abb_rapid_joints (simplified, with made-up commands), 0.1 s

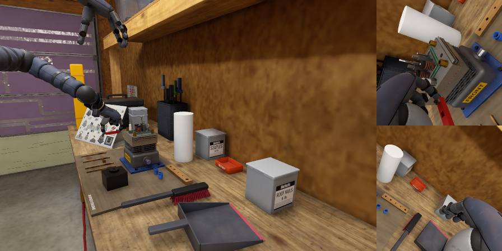R joints 126 8 -83 97 -90 97 -90, 435 73 574, 0 0 -100, 100 0 0, 96, tips 15 -12 123, 21 106 124, 4 106 125, -13 107 122, -28 104 102. L joints 95 68 -122 116 31 -64 62, 513 398 217, 1 43 -90, -100 1 -1, 37, tips 15 -11 124, 15 -81 126, 7 -45 62, -10 -43 56, -22 -42 51. Torso joints 890. Base. Camera 290 -642 482, 52 82 -23, 85 -53 1
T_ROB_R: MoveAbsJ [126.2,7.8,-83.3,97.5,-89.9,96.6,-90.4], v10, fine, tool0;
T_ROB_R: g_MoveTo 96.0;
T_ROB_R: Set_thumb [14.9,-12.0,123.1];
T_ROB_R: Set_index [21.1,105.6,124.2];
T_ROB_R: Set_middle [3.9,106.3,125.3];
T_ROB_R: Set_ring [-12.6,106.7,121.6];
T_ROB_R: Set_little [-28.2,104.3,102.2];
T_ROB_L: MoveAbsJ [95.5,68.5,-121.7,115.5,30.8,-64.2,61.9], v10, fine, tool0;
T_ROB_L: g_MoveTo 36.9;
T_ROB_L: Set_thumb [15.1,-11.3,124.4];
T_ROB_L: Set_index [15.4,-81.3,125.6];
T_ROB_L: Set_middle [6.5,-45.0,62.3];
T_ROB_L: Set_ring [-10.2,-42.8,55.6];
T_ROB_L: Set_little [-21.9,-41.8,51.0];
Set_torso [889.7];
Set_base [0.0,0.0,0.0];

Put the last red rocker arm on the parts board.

T_ROB_R: MoveAbsJ [126.2,7.8,-83.3,97.3,-89.9,96.6,-90.5], v10, fine, tool0;
T_ROB_L: MoveAbsJ [89.0,67.6,-123.8,114.4,23.5,-61.6,68.4], v400, fine, tool0;
T_ROB_L: g_MoveTo 22.0;
T_ROB_L: Set_thumb [16.1,-23.6,123.5];
T_ROB_L: Set_index [16.2,-69.2,124.7];
T_ROB_L: Set_middle [6.6,-45.0,62.2];
T_ROB_L: Set_ring [-10.3,-43.4,55.3];
T_ROB_L: Set_little [-21.2,-41.0,51.2];
Set_torso [888.7];
